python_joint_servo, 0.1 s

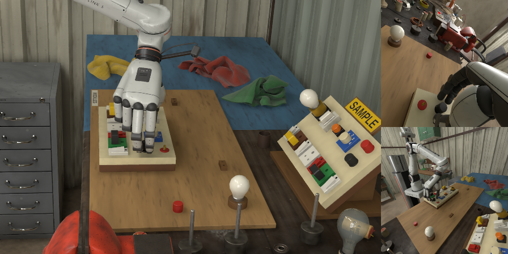R joints 12 18 97 -64 96 90, 533 -234 79, -1 1 -100, -51 -86 -1, 31, tips 21 40 177, 33 92 178, 9 95 178, -14 57 89, -31 56 79. Torso joints 329. Base. Camera 56 -1556 755, 37 83 -41, 92 -38 6
arm.servo_j([0.209, 0.320, 1.698, -1.118, 1.684, 1.576])
arm.gripper.move(0.031)
arm.move_thumb(0.021, 0.040, 0.177)
arm.move_index(0.033, 0.092, 0.178)
arm.move_middle(0.009, 0.095, 0.178)
arm.move_ring(-0.014, 0.057, 0.089)
arm.move_little(-0.031, 0.056, 0.079)
torso.move(0.329)
base.move(0.000, 0.000, 0.000)

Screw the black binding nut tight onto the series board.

arm.servo_j([0.206, 0.164, 1.904, -1.104, 1.330, 1.442])
arm.gripper.move(0.030)
arm.move_thumb(0.022, 0.040, 0.176)
arm.move_middle(0.009, 0.092, 0.178)
arm.move_ring(-0.014, 0.058, 0.092)
arm.move_little(-0.030, 0.055, 0.084)
